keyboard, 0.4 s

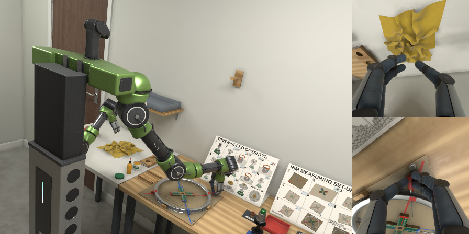R 373 896 1438, 2 100 1, 50 0 -87, 5, tips 0 -12 145, 12 10 146, -12 10 146. L -307 761 1833, 30 93 22, -58 0 81, 18, tips 0 18 145, 12 -17 147, -12 -17 147. Base. Camera 914, 5 31 95, 99 -16 0

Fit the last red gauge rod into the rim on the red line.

R> a5 f1 q1 j1 x5
